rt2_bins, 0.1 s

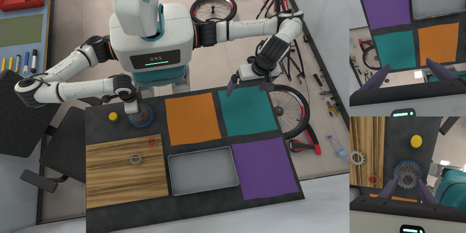R 291 -124 83, -1 0 -100, -100 0 1, 66. L 329 339 218, 0 0 -100, 0 -100 0, 128. Base. Camera 635 23 939, -32 2 -95, 15 99 -3

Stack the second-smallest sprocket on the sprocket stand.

0 128 128 126 128 128 128 142 128 128 128 128 128 128 0 128 128 128
